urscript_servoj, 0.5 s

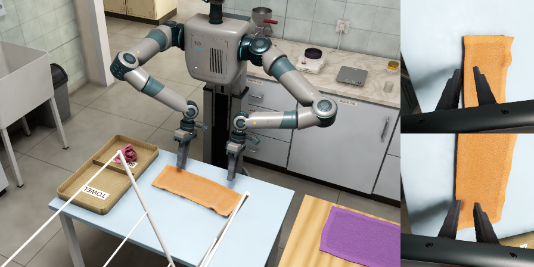R joints 95 1 -124 113 -119 66 39, 510 42 870, 33 -2 -94, 94 -11 33, 26. L joints 64 60 -89 131 46 -78 -14, 507 289 878, 34 1 -94, 94 1 34, 26. Torso joints 771. Base. Camera 1767 738 2092, -73 -35 -59, -43 90 0
servoj([1.6596, 0.0246, -2.1719, 1.9705, -2.0684, 1.1589, 0.6733]) # right
rq_move(202) # right
servoj([1.1083, 1.0487, -1.5469, 2.2912, 0.7982, -1.3541, -0.2360]) # left
rq_move(203) # left
set_torso([0.771])
set_base([0.000, 0.000, 0.0000])

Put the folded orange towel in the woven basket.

servoj([1.5666, -0.0616, -1.9935, 1.5973, -1.7758, 1.2545, 1.0082]) # right
rq_move(152) # right
servoj([1.2178, 1.2178, -1.4767, 2.1901, 1.0234, -1.2667, -0.5159]) # left
set_torso([0.768])
set_base([0.000, 0.000, -0.0005])
